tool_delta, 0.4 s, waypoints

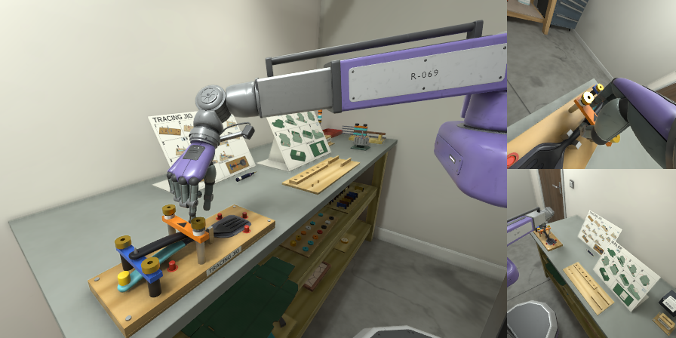R -110 239 443, 0 100 -1, -34 -1 -94, 18, tips 15 23 122, 14 76 123, 6 36 87, -9 31 78, -18 32 70. Base. Camera 358, 0 32 95, 100 1 0

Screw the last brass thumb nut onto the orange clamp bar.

R530502500500500499496t500500500i502492500m500500500r501500499l500500500 B500500500
